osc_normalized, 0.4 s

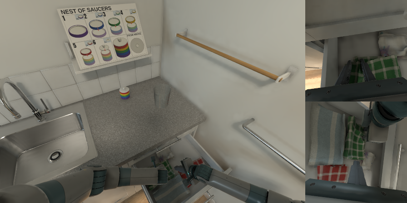R 521 -78 710, 36 44 -82, 68 48 56, 0. L 503 99 637, 38 32 -87, 64 -77 0, 35. Base. Head 10 42. Camera 137 13 1621, 73 13 -67, 17 -99 0

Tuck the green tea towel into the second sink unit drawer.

[0.000, 0.000, 0.000, 0.000, 0.000, 0.000, 0.99, -0.016, 0.016, -0.022, 0.000, 0.000, 0.000, 0.46, 0.000, 0.000, 0.000, 0.000, 0.000]
